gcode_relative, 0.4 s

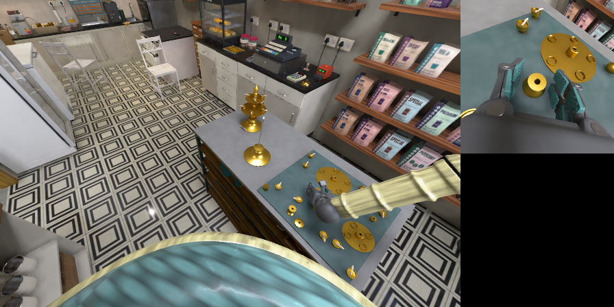R 685 -193 904, 79 0 -61, 0 -100 0, 58. Base. Camera 123 30 1647, 62 26 -74, 39 -92 0

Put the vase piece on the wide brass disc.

G91 G1 X-0.1 Y0.1 Z-0.4 A0.0 B0.0 C0.0 S19.2
